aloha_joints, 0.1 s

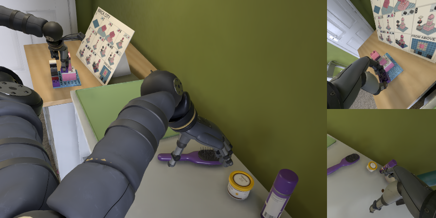R joints 67 109 -56 135 -108 73 -120, 370 -450 1051, 0 0 -100, 88 -48 0, 96, tips 15 -12 123, 21 106 124, 4 106 125, -13 107 122, -28 104 102. L joints 90 69 -103 118 49 -91 111, 484 388 915, 0 -1 -100, -52 -85 0, 25, tips 15 -27 124, 24 -66 126, 6 -67 124, -10 -42 56, -22 -42 51. Torso joints 676. Base. Camera -37 -701 1492, 62 56 -56, 71 -70 9
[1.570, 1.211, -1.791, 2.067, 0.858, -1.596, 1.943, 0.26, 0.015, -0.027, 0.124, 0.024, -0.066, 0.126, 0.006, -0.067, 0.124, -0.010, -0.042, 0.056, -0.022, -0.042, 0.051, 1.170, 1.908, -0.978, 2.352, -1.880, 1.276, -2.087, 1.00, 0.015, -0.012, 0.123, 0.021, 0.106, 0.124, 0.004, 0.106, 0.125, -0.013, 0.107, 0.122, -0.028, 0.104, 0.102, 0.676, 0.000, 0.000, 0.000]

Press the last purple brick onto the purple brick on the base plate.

[1.508, 1.274, -1.808, 2.052, 0.822, -1.585, 2.025, 0.11, 0.020, -0.066, 0.106, 0.021, -0.044, 0.117, 0.005, -0.050, 0.117, -0.010, -0.042, 0.056, -0.021, -0.041, 0.051, 1.169, 1.907, -0.980, 2.351, -1.882, 1.275, -2.086, 1.00, 0.015, -0.012, 0.123, 0.021, 0.106, 0.124, 0.004, 0.106, 0.125, -0.013, 0.107, 0.122, -0.028, 0.104, 0.102, 0.676, 0.000, 0.000, 0.000]
